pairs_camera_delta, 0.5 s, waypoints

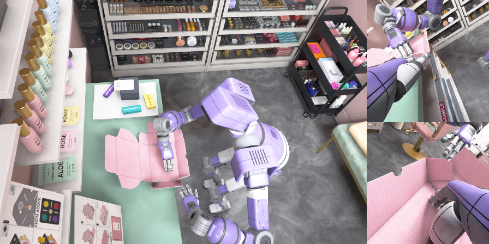R -87 204 1461, -13 57 81, 32 80 -51, 96, tips 16 -12 122, 21 106 124, 4 107 125, -13 107 122. L 32 407 1308, -12 45 88, 31 86 -40, 27, tips 55 -104 74, 27 -143 97, 4 -149 108, -17 -145 97. Base. Camera 2180, 8 -53 -84

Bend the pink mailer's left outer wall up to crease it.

R: position x=+1 y=+5 z=+8 rotation rx=+0.7 ry=+0.3 rz=-0.6 grip=-8 thumb thumb_x=+1 thumb_y=+4 thumb_z=+1 index index_x=+0 index_y=+1 index_z=-1 middle middle_x=+2 middle_y=-4 middle_z=+2 ring ring_x=+0 ring_y=+0 ring_z=+0 | L: position x=-16 y=-28 z=+30 rotation rx=-0.3 ry=+2.9 rz=+3.9 grip=+3 thumb thumb_x=+0 thumb_y=+0 thumb_z=+0 index index_x=+0 index_y=+0 index_z=+1 middle middle_x=+0 middle_y=-5 middle_z=-7 ring ring_x=+0 ring_y=+0 ring_z=+0 | base forward=+0 left=+0 turn_left=+0.0
